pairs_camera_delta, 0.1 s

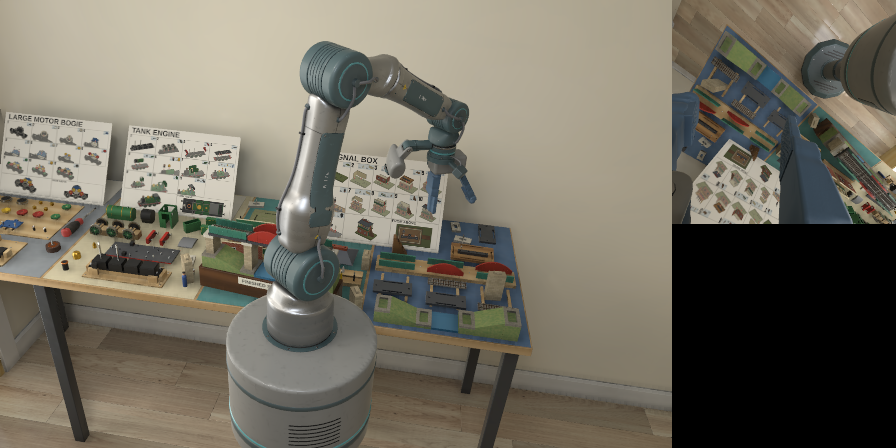R 250 -44 1500, -4 85 52, -97 9 -23, 90. Base. Camera 1102, 5 -86 -52

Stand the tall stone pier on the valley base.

position x=-13 y=-51 z=-5 rotation rx=-0.2 ry=-2.0 rz=-2.5 grip=-10
